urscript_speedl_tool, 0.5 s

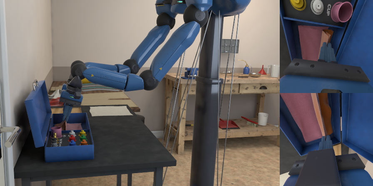R -372 357 1445, -28 96 -7, -93 -29 -23, 2. L -330 357 1268, -28 96 -7, -93 -29 -23, 2. Base. Camera 455, 1 18 98, 100 -3 0

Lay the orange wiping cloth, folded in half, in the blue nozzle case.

speedl(in_tool([0.001, -0.062, 0.031, 0.11, -0.01, 0.00]), a=5) # right
rq_move(245) # right
speedl(in_tool([0.000, -0.062, 0.031, 0.12, -0.01, 0.00]), a=5) # left
rq_move(255) # left
set_base([0.000, 0.000, 0.000])
